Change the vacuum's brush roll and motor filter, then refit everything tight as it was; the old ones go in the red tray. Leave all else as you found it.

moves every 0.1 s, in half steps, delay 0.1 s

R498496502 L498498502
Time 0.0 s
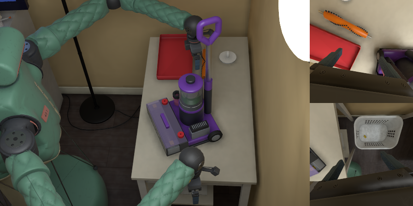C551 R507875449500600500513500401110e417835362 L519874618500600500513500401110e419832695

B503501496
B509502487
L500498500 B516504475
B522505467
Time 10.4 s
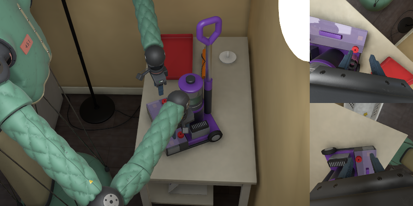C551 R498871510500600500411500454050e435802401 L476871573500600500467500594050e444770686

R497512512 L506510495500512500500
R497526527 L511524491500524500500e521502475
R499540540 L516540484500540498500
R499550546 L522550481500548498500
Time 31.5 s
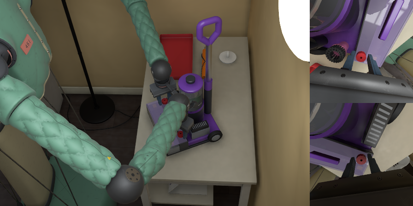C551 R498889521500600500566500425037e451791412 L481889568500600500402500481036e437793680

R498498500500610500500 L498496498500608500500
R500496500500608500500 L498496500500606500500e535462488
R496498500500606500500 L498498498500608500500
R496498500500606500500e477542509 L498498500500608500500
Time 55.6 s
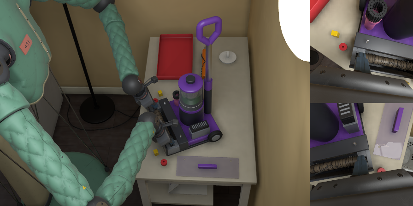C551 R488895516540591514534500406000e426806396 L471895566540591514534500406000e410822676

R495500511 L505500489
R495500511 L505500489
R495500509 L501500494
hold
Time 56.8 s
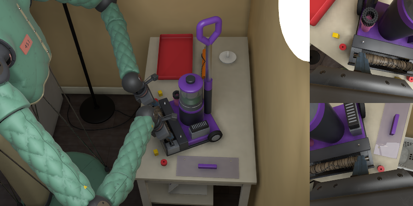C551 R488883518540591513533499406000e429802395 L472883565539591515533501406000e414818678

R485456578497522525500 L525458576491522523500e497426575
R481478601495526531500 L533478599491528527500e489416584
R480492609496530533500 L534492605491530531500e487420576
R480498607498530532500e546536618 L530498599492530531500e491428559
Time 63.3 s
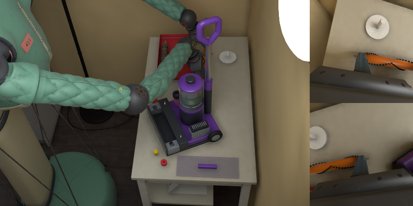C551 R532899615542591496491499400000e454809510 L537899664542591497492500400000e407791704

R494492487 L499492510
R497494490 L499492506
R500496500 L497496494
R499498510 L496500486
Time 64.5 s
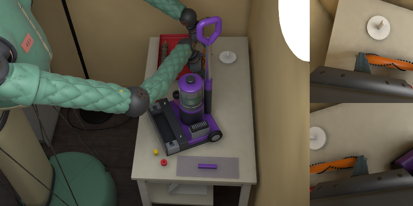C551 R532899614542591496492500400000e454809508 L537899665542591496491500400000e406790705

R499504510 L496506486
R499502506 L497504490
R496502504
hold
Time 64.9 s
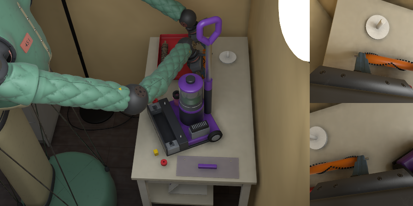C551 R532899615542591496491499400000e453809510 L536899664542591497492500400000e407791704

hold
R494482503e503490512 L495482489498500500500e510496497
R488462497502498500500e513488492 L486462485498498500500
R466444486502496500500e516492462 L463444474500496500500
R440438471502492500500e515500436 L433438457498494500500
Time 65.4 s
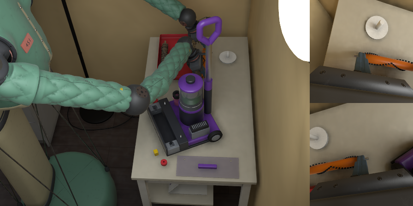C551 R531895614542591496492499400000e456808503 L535895663542591497493500400000e404787708

R427436462502490500500e512502426 L414436450498494500500
R419438459502490500500e510502426 L405438446498494500500
R419440459502490500500e506502431 L403442445498492500500
R423444459502490500500e505498437 L407446446496492500500
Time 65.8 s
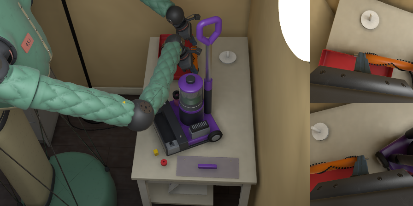C551 R515882605543590499498499400000e459808483 L516882654543590501499501400000e393780716

R425446456502490502500e505496435 L409448444496492500500
R426448450502490502500e502496433 L410448436498492500500
R434454433502490500500e499494424 L418456421498490500500
R446462418502488500500e498490412 L429464406498490500500
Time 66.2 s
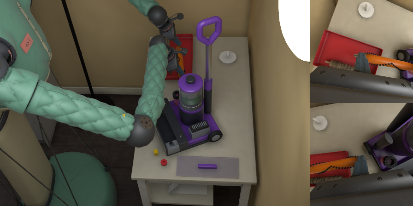C551 R500871593543590502505499400000e460806465 L497871643543590504506501400000e386776720

R465478407502488502500e493488406 L445480394496490502500
R476490398502488502500e488486399 L456490384496490500500
R482496395502488500500e482484395 L466494381498490500500
R484498395502488500500e478482396 L468496381498488500500
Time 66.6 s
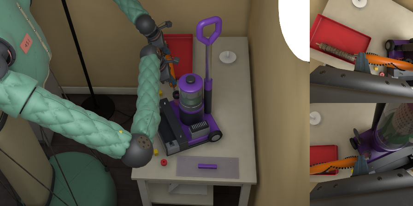C551 R493868572542591505513499401000e457803441 L486868621542590507514501401000e392787713

R486496395502486502500e474476396 L468496379498488500500
R486496397502486502500e470474399 L468496381498490500500
R486496395502488500500e466472399 L468496379498490500500
R484496397502488500500e463470402 L468498381498490498500
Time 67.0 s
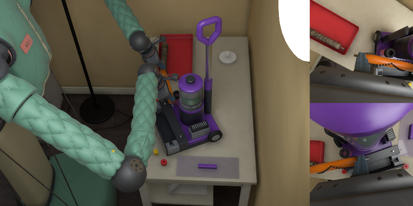C551 R491868552541591508521499402000e452799423 L481868600541591510522501402000e399799703

R484496397502488502500e459466402 L468496381496490498500
R484500399502488502500e455464407 L470500381496490500500
R486518411502488500500e455474423 L472520395498490500500
R488540433502490500500e462492448 L478540418498492498500
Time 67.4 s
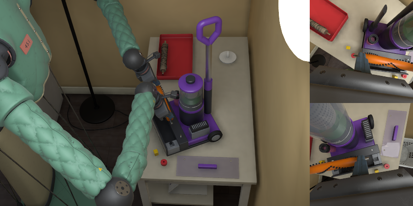C551 R489868526541591512530499405000e441790397 L474868573540591514531501405000e409818681

R490556463e473510477 L488554449
R493560491 L496558480
R495548507 L498550496
R493536509 L498538498
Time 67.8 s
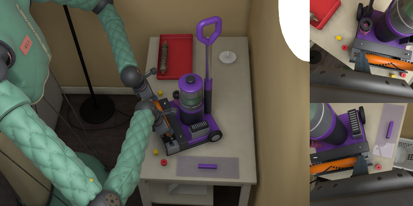C551 R488881518540591513533499406000e436793395 L472880564540591515534501406000e407825675

R495518507 L500518496
hold
R494498505
hold
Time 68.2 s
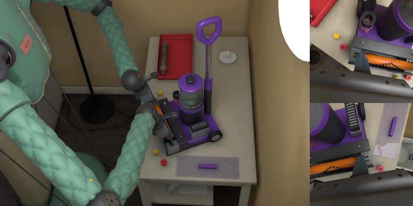C551 R488885518540591513533499406000e435795395 L472884564540591515534500406000e407826674

L500500496
R493506507 L500506496
R491514507 L498514498
R493518507 L498518496e506502495
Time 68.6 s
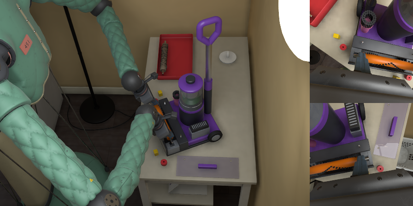C551 R488885518540591513533499406000e435795395 L472885565540591515534500406000e406826674

R495516507 L498518496
R495510507 L500510496
hold
hold
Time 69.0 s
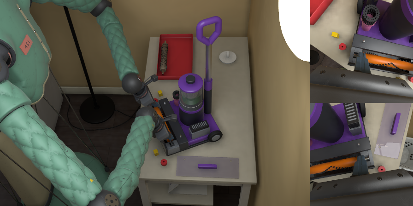C551 R488889518540591513533499406000e435798396 L471889565540591515534500406000e406826674

hold
R494500505e509496507 L499498494
R494504505 L499504494
R495508507 L500508496
R495508507 L500508496
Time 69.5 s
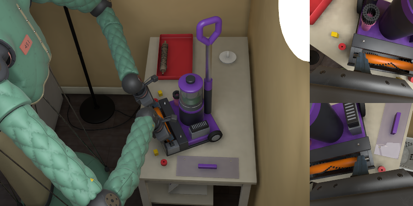C551 R488891518540591513533499406000e435797397 L471890565540591515534500406000e406827674

R495508507 L500508496
R495508507 L500508496
R495508507 L500508496
R494508505 L499506494
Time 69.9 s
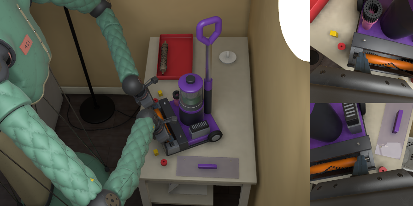C551 R488893518540591513533499406000e435799397 L471893565540591515534500406000e405827674

R494508505 L499506494
R495506507 L500506496
R495504507 L500506496
hold
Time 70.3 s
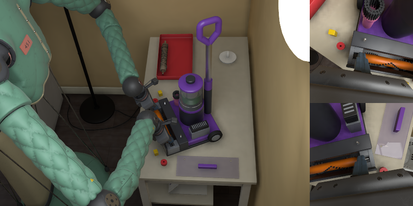C551 R488895518540591513533499406000e434800398 L471895565540591515534500406000e404828673

R498498500500500500500 L498498500500500500500
R496498502 L500498498
hold
hold
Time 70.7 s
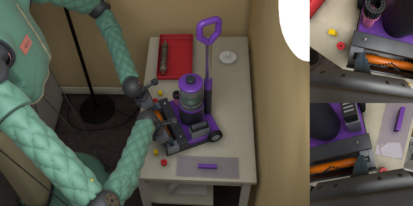C551 R488896518541591513533498406000e434800398 L471895565539591515534501406000e405828673

R496496504
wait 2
R496496502504498502500 L500496498498500498500
R498496498 L498496504
R501494492 L495494509
R503490488 L493490511
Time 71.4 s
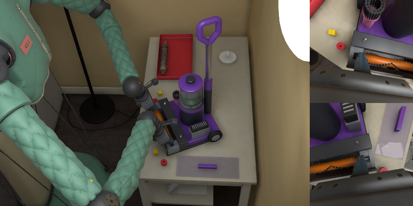C551 R488895518540591514534500406000e433799397 L471895566540591514534500406000e404828674

R501476494500500498500 L495478509
R500460502502500496540 L499462508498500502540
R506440517508496479540 L507450527495500511540
R515422539515492458540e483508488 L518440554492500521540e515450547
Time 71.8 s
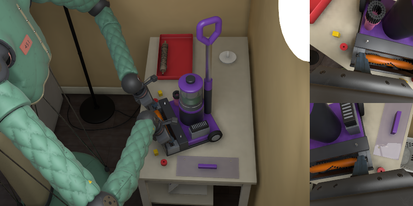C551 R489889517543589516534500406015e432798394 L471889568538591513534500406000e404824678

R518408554524492443540e471524491 L524436568491500529540e518438554
R521398562529490436540e459540497 L525434576490500533523e514436553
R517396562531488434540e454552501 L525436574488500532500e510440549
R515398561531490434526e457556511 L522442566489500527500
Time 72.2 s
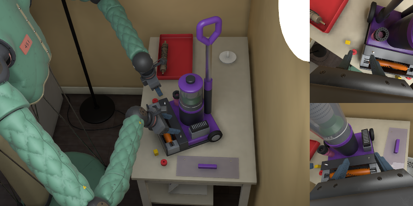C551 R493869529573560533541501409095e424805392 L476876583518598506534500406050e406811691

R513396559533490434500e458560519 L521446558491500525500
R512400555533490438500e461560527 L513462541494500519500
R513420547529492450500e476550533 L507478523497500510500
R518448536518494468500e496534533 L503488510
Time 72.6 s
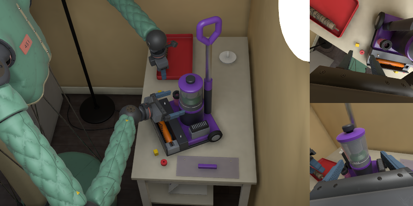C551 R497850540587517547547501412110e417814395 L480867593502600500533499406050e406804696

R530472531508496483500e514520533 L500494500500500502500
R537490526503498494500e526510533 L498498498
R545494525e530504537
R545498525e530504537 L498498498
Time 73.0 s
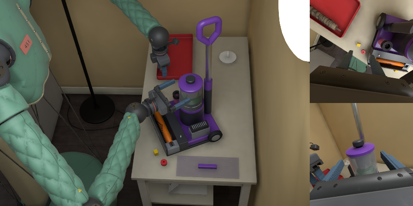C551 R504843549586500550550501414110e420819404 L480866595500600500533500406050e406803697

R541496523e530502535
R535496520e528502531
R524496513500500500460e521500524
R509498507500500500460
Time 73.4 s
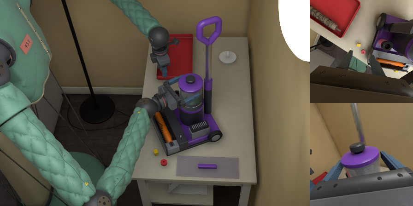C551 R514843554587500550550501413110e425819409 L480866595500600500533500406050e406803697

R502498498500500500460
R498498496500500500460
R498498496500502500490
R498498498500500500490
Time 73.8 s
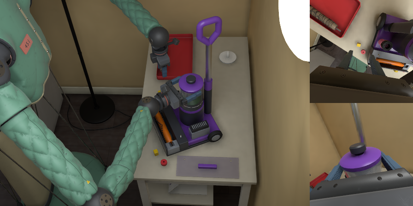C551 R514843554587500550550501413100e425820410 L480866595500600500533500406050e406803697

R498498498500500502490
hold
hold
hold
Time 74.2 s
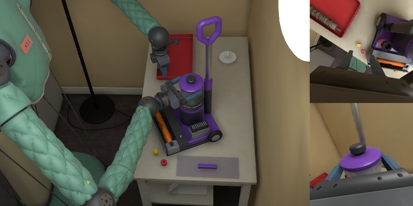C551 R514843554587500550550501413100e425820410 L480866595500600500533500406050e406803697

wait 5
R498498496
hold
hold
R498474496
R497450492e517478490
R496444468e508468469
R495458438e488466449 L500496496
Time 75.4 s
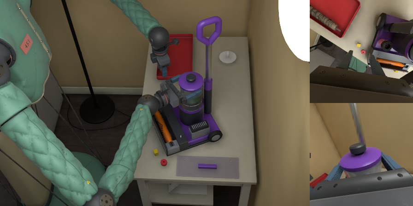C551 R514837553587501550550502413100e427815406 L480866595500600500533500406050e406803697

R492476412502500498500e470466433 L510492479
R499490403e464468434 L525488459
R525498406e474470447 L548490430
R554498423e490474467 L568494406
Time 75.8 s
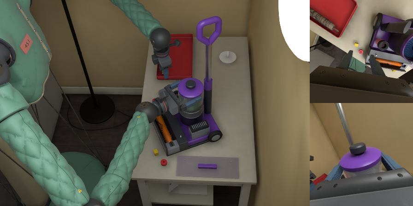C551 R514833534587500550550502413100e419808391 L485865589500600500534500406050e414806689

R577498453e516482496 L575496397
R594498477e534488518 L578496394
R600496491e542496533 L575496399
R596494495e543498537 L566496406
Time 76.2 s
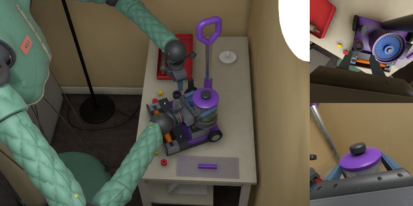C551 R533834525587500550550502413100e424805392 L502865566499600500534500406050e432813667

R596492495e545500543 L544504431
R596496497e544502547 L524514461
R592508497e540512554 L508512485
R584526498e533524561
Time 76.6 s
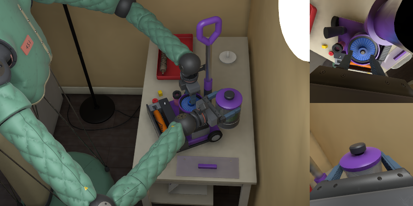C551 R556834523587500550550502413100e432805401 L511867552499600500533500406050e438814656

R554558500e513544561
R524584501e497556561
R502598504e493554557
R496598504e498544555
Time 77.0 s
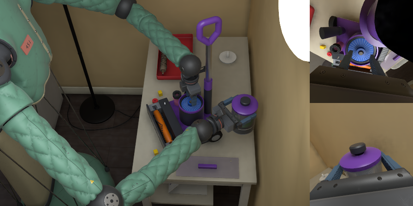C551 R566849523587500550550502413100e432814411 L511867552500600500533500406050e438814656

R494598503e504534552
R494588503e512524549
R496568502
R498548502
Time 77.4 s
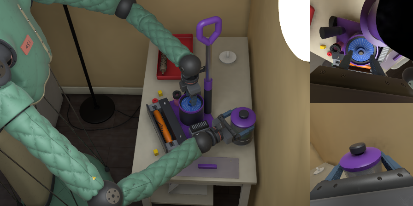C551 R566870524587500550550502413100e432820418 L511867552500600500533500406050e438815656

R496534502
R496526500
R498512498
hold
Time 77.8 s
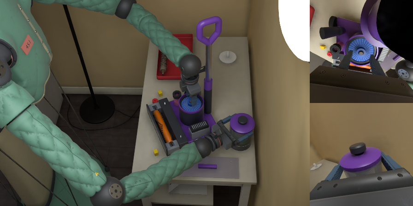C551 R566877524587500550550501413100e433821421 L511867552500600500533500406050e438815656

hold
hold
hold
hold
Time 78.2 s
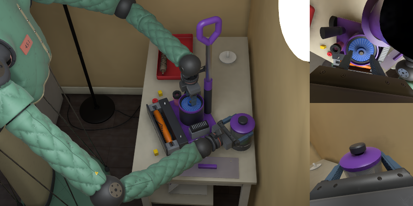C551 R566878524587500550550501413100e433821422 L511867553500600500534500406050e438815656

L500510500
L500524500
L498528500
L498524500
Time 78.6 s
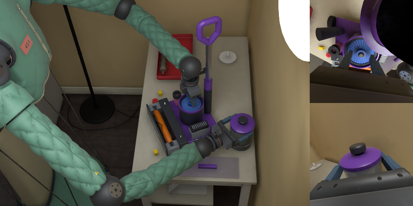C551 R566878524587500550550501413100e433821422 L511872553500600500533500406050e437816655

L496514500
hold
hold
L500496500500500500460
L500496500500500500460
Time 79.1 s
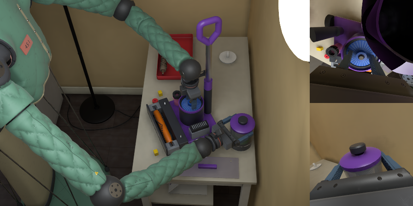C551 R566878524587500550550501413100e433821422 L511874553500600500533500406050e437817655

L498496500500500500460
L498498500500500500460
hold
hold
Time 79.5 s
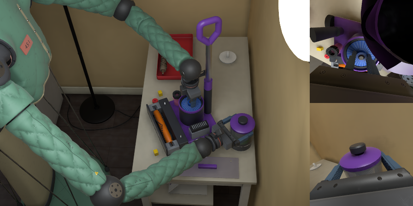C551 R566878524587500550550501413100e433821422 L511874553500600500533500406030e437817655

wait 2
L498480500
L498460500
L498444500
L494436503
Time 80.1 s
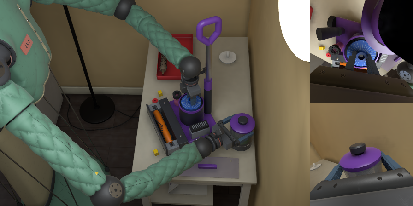C551 R566878524587500550550501413100e433821422 L511867553500600500533500406030e438815656

L474446521e501480524
L451460544
L429478566
L416492578500500500500
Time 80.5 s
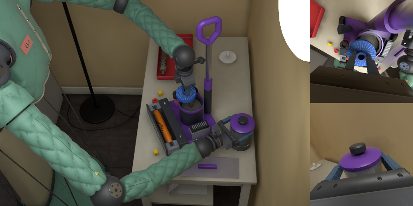C551 R566878524587500550550501413100e433821422 L504858559500600500533500406030e436812662

L413500580
L413502580
L423512583e433476580
L439530584
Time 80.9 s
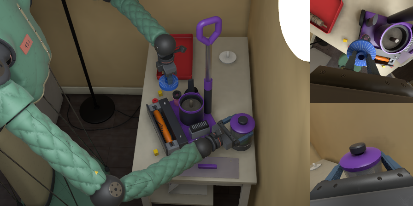C551 R566878524587500550550501413100e433821422 L484859579501600500533499406030e416808686

L474558573
L511582561
L534594552
L545592541
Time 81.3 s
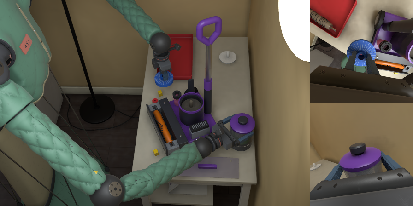C551 R566878524587500550550501413100e433821422 L483874593500600500533500406030e408807693

L549592537e508518481
L547590537
L536570530
L523556522
